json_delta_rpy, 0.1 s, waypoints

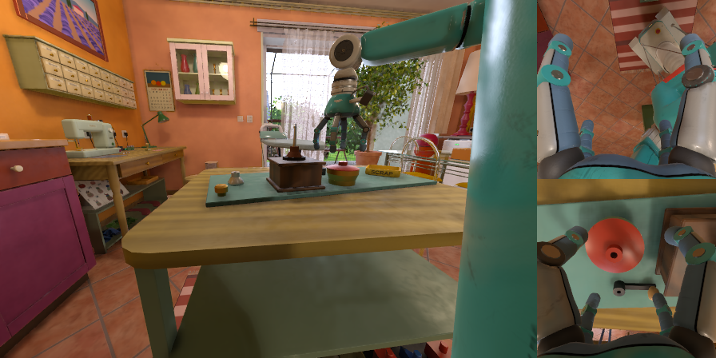R 358 -545 894, 0 -1 -100, 98 21 0, 102, tips 0 -58 123, 58 0 123, 0 57 123, -58 0 123. L 411 84 1207, 0 0 -100, 0 -100 0, 126, tips 0 73 123, 73 0 123, 0 -73 123, -73 0 123. Base. Head -45 14. Camera 145 -66 925, 69 -69 -24, -71 -71 0

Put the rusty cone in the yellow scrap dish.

{"right": {"position": {"x": 24.0, "y": 30.4, "z": 34.8}, "rotation": {"roll": 0.3, "pitch": 0.1, "yaw": -0.2}, "thumb": {"thumb_x": 0.0, "thumb_y": -0.2, "thumb_z": 0.0}, "index": {"index_x": 1.7, "index_y": 0.0, "index_z": -0.2}, "middle": {"middle_x": 0.0, "middle_y": 0.4, "middle_z": -0.1}, "ring": {"ring_x": -0.6, "ring_y": 0.0, "ring_z": -0.3}}, "left": {"position": {"x": 0.0, "y": 0.2, "z": -0.7}}, "head": {"pan": 0.8, "tilt": -0.4}}
